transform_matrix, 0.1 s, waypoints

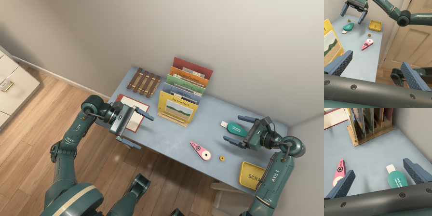R 635 -49 902, 6 76 -65, 100 -4 4, 110. L 369 224 970, 26 -89 -38, -96 -28 -1, 110. Base. Camera 269 77 1567, 34 24 -91, 62 -79 2
right matrix: -0.006 0.998 0.056 0.635 0.652 -0.039 0.757 -0.049 0.758 0.041 -0.651 0.902; gripper: 0.110
left matrix: 0.098 -0.961 0.257 0.369 -0.372 -0.275 -0.887 0.224 0.923 -0.009 -0.384 0.970; gripper: 0.110
base: 0.000 0.000 0.000

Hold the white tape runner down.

right matrix: -0.006 0.998 0.057 0.635 0.652 -0.039 0.758 -0.050 0.759 0.042 -0.650 0.903
left matrix: 0.098 -0.961 0.257 0.369 -0.372 -0.275 -0.887 0.224 0.923 -0.009 -0.385 0.970
base: 0.015 -0.029 0.031
